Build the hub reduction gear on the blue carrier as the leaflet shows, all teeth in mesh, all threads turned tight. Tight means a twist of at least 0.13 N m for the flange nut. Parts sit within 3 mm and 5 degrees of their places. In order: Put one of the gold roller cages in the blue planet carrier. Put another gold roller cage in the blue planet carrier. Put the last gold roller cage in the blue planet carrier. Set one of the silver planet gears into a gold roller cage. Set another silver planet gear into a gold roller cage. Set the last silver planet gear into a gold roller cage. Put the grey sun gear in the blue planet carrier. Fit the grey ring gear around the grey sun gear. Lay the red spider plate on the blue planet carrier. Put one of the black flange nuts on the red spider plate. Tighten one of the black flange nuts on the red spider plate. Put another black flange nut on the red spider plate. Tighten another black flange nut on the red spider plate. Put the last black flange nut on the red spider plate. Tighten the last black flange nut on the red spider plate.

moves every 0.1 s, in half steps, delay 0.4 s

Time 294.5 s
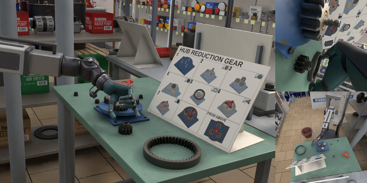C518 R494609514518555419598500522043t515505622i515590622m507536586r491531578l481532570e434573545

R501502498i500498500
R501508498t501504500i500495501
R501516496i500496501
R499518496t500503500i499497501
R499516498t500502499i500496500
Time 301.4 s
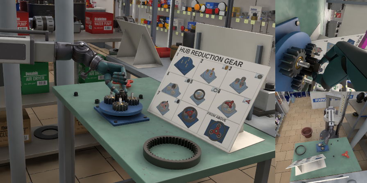C518 R488599556539558428588499547004t518529622i518563623m507532570r492529564l483531556e422565569

R501510498
R501510498
R499510498
R499510498
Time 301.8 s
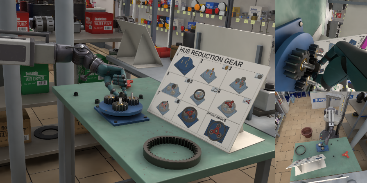C518 R488601556539558428588499547004t518529622i518563623m507532570r492529564l483531556e422567569

R501510498
hold
hold
R501500498t502517494i501482495r500500499
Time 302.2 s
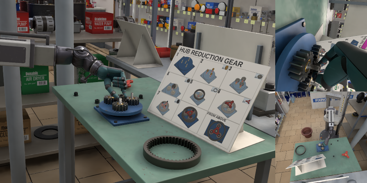C518 R488604556539558428588499547004t518529622i518563623m507532570r492529564l483531556e422569569

R501496498t501506499i500494499r500500499
R501482498t500499500i500501500r499500500
R501464496r499500500
R502450493t499500499i500501500r500500499
R506448486t499498500i499504501m500500505r500500503l500500503
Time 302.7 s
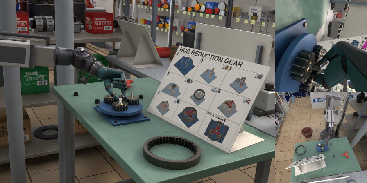C518 R488605556539558428588499547004t517528622i517563622m507532570r492529564l483531556e422569569

R514466475t499495500i499507500m500501510l500500504
R518490468t498492500i498510500m500502511r499501509l500500506
R514500475m500503509l500500509
R505500490t499497500i499505500m499503507l500500506
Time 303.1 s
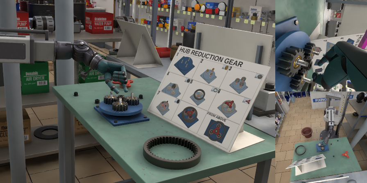C518 R489596555539558428588499547005t517527622i517564623m507532570r492529564l483531556e422564569

Rm499502505r500501504l500501504
Rr500501503l500501504
Rr500501503l500501502
Rm500500501l500501502
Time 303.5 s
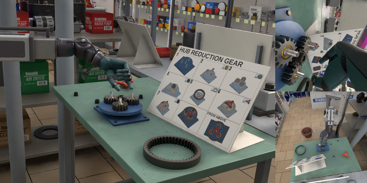C518 R491594550539558429588499547019t516520622i515574623m507535582r491530573l482531564e424560565

Rl500501502
Rl500500503
Ri500501499l500500501
Rt499491502i500514498m500504505r500501503l500500501
Rt498472501i501536491m498527523r498513521l499503508
Rt499457494i502544484m497565527r495547537l493526529
Rt499456484i506539478m498582511r493583525l488566526
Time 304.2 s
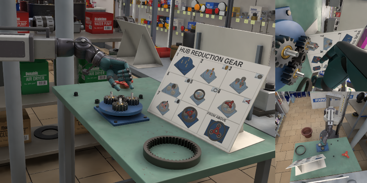C518 R491593551539558428588499547020t515520622i515575623m506536587r491531578l482532570e424560565

Rt501470483i505522484r498583501l487583500
Rt499486488i503510491m501532491r501555486l493564479
Rt501495494m501515493r503522488l499527481
Rt501498497r502508494l501508491
